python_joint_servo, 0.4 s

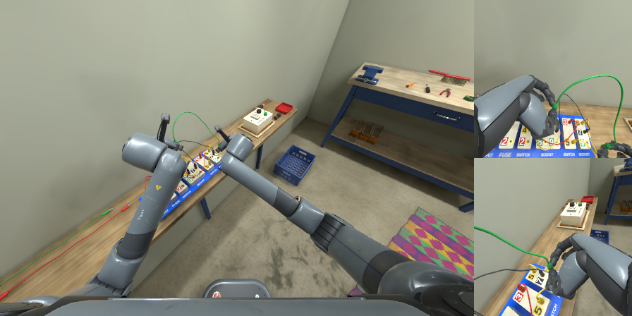R joints 33 13 -45 93 2 -66 110, 639 74 132, 26 67 -70, 85 -50 -17, 0, tips 17 32 108, 24 52 110, 6 45 63, -14 43 56. L joints 7 18 -17 133 -10 -94 104, 546 217 227, 58 -41 -70, -43 -89 16, 0, tips 18 -36 108, 25 -57 109, 6 -45 63, -14 -43 56. Torso joints 720. Base. Head 0 48. Camera 129 0 623, 67 0 -74, 0 -100 0
right.servo_j([0.576, 0.230, -0.793, 1.626, 0.041, -1.148, 1.915])
right.gripper.move(0.000)
right.move_thumb(0.017, 0.032, 0.108)
right.move_index(0.024, 0.052, 0.110)
right.move_middle(0.006, 0.045, 0.063)
right.move_ring(-0.014, 0.043, 0.056)
left.servo_j([0.118, 0.320, -0.304, 2.314, -0.182, -1.643, 1.815])
left.gripper.move(0.000)
left.move_thumb(0.018, -0.036, 0.108)
left.move_index(0.025, -0.057, 0.109)
left.move_middle(0.006, -0.045, 0.063)
left.move_ring(-0.014, -0.043, 0.056)
torso.move(0.720)
base.move(0.000, 0.000, 0.000)
head.move(-0.001, 0.836)

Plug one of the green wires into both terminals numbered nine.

right.servo_j([0.599, 0.233, -0.885, 1.453, 0.012, -0.984, 2.018])
right.move_thumb(0.023, 0.060, 0.090)
right.move_index(0.022, 0.028, 0.088)
right.move_ring(-0.014, 0.043, 0.057)
left.servo_j([0.127, 0.322, -0.296, 2.276, -0.173, -1.613, 1.816])
left.move_thumb(0.021, -0.048, 0.101)
left.move_index(0.024, -0.045, 0.102)
